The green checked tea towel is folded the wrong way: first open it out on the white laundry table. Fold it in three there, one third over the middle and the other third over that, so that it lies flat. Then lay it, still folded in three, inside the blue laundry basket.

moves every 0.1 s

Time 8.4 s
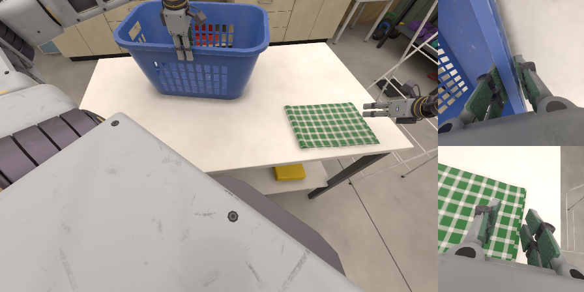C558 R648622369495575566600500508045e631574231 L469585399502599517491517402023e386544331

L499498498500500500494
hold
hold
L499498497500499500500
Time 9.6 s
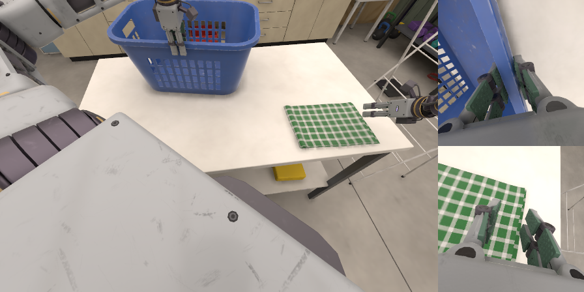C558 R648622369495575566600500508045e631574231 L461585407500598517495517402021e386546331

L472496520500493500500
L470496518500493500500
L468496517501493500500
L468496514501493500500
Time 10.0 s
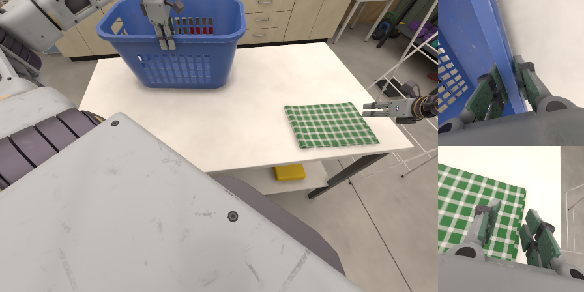C558 R648622369495575566600500508045e631574231 L449585416500599517501517401021e385551330

L468496512501494501500
L468496510501494501500
L467495509501494501500
L467496509501494500500e498505497
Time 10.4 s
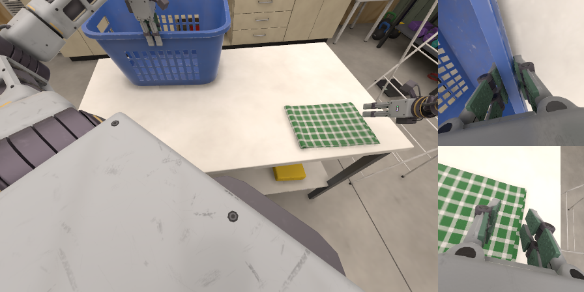C558 R648622369495575566600500508045e631574231 L437585420499599516506516402021e385558329

L467496509501494500500e498503497
L466497508501494500500
L467495508501494500500
L470495507501495501500
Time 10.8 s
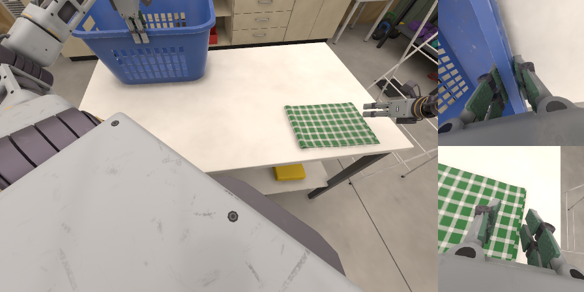C558 R648622369495575566600500508045e631574231 L422585425499599516512516402021e384562328

L475495505501495501500
L486496502
hold
L500496498
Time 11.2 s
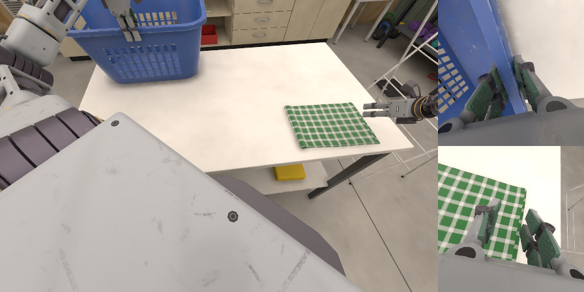C558 R648622369495575566600500508045e631574230 L415584427498599516515516402021e385562328

hold
hold
hold
hold
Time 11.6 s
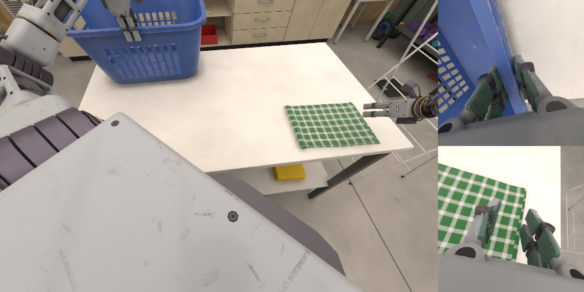C558 R648622369495575566600500508045e631574230 L415584427498599516515516402021e385562328

hold
hold
R500507503 L501499497501499500520
R500515508501501500500 L501499497501499500535
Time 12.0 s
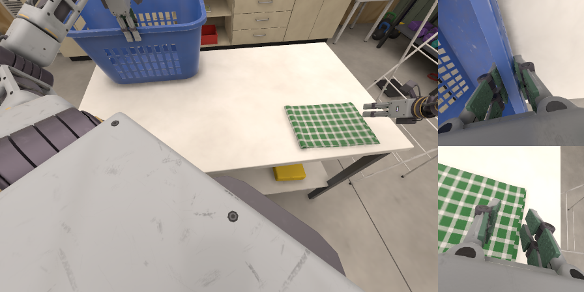C558 R648623369495575566600500508045e630574231 L415584427498599516515516402025e385563328

R498521511 L500496497
R499520511 L500489497
R499518507 L501473494
R500514502 L503459489
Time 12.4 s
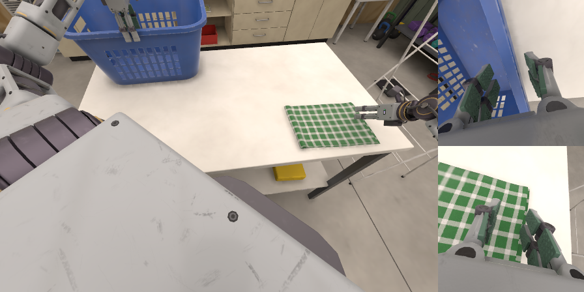C558 R648632374495574567600500507045e626578237 L415580426498599516516517403056e385561328

R500508498 L508453480
L512459474499500500500
L511473477
L508487484498500500500
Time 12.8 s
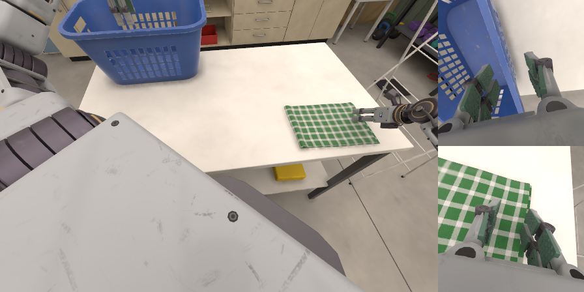C558 R648634374495574567600500507046e625579238 L419564418498599516516517403056e385558329

L506496489
L506496490e498495498
L506495488499500500500e498492499
L507495487e497490498
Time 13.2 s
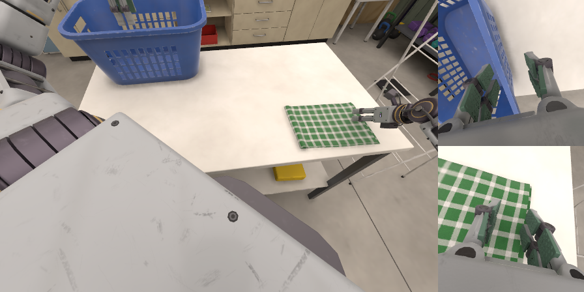C558 R648634374495574567600500507045e625579238 L422563414498599515516515402056e384558328

L507495488499501500500e497490498
L506495489e496488497
L505495489499500500500e497489498
L506495488e497491498
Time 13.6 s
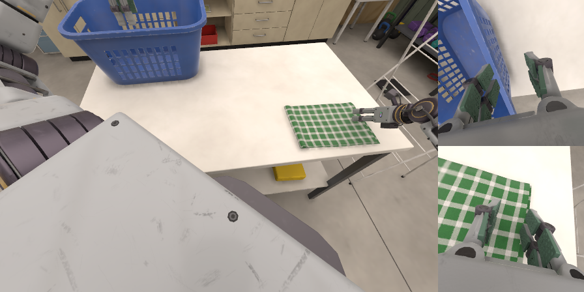C558 R648634374495574567600500507045e625579238 L424561410497599514515514402056e382555327

L507496488e498493499
L506495489499500499500e498493499
L506495490e498492499
Re497501504 L506496489499500500500e499492499
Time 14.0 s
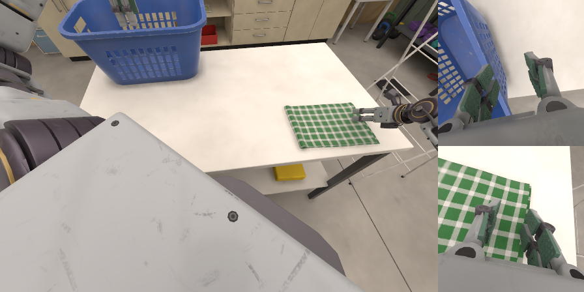C558 R648634374495574567600500507045e625579238 L427560406498599513516513402056e381554325

L506496489499500500500e498493499
Re498501504 L506495489e499493499
L506494490499500500500e499493500
Re498501504 L508496487e499494499
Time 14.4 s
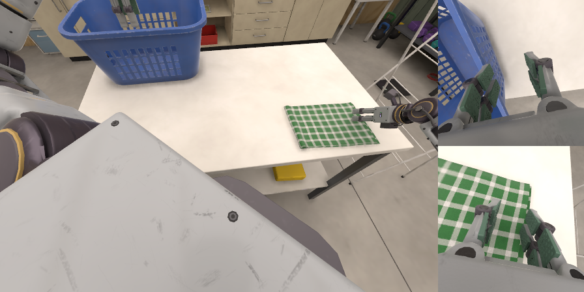C558 R648634374495574567600500507045e625579238 L429559403498599511516511402056e380551324

L508495486e498495499
L504497490500500499500e499498500
L501496495500500499500e502499501
Le501499503
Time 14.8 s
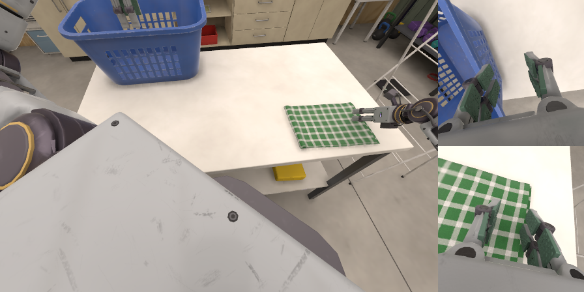C558 R648634374495574567600500507045e625579238 L431558400499599511516511402056e379551323

L500499499
hold
hold
hold
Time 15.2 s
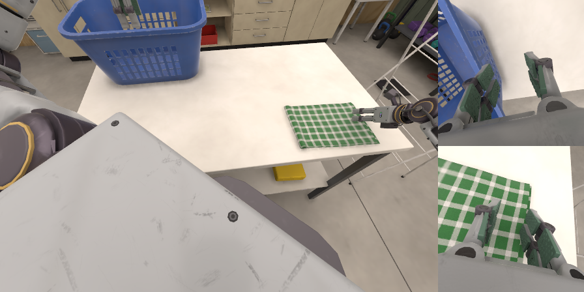C558 R648634374495574567600500507045e625579238 L431558400499599511516511402056e379551323

R499500498
R499502499
R500504499
R500504498
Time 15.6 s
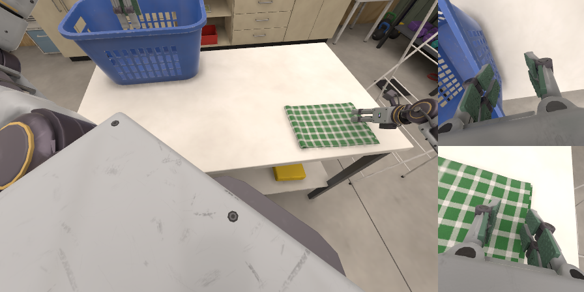C558 R648636375495574567600500507045e625579238 L431558400499599511516511402056e379551323

R500504498
R500504498
R499504498
R499504498
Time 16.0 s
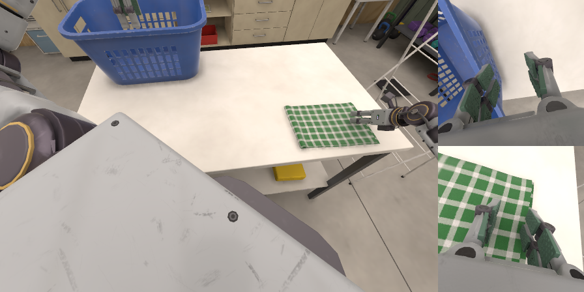C558 R648638374495574567600500507046e624580238 L431558400499599511516511402056e379551323

R499505499
R500498498500500500497
hold
R500499499
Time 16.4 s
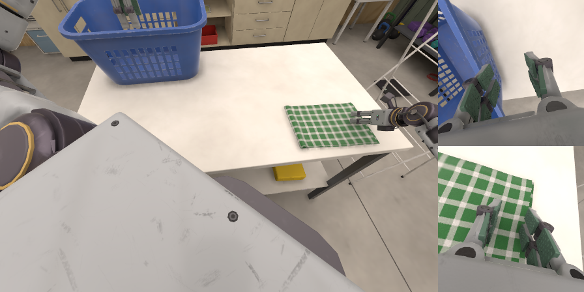C558 R648638374496574567600499507043e625580239 L431558400499599511516511402056e379551323

hold
hold
hold
hold
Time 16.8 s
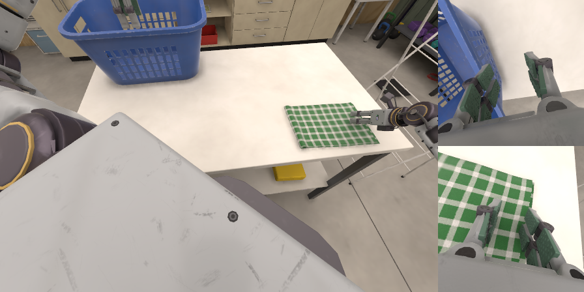C558 R648638374496574567600500507043e624580239 L431558400499599511516511402056e379551323

hold
R500500498
R500501498
hold
